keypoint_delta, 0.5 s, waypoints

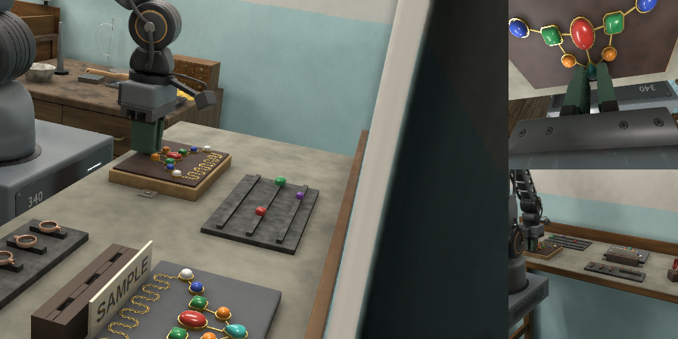R -137 285 844, -1 100 0, -25 0 -97, 12. Camera 1166, 5 34 94, 99 -14 0

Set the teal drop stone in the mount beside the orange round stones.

R500508500497500488503500512
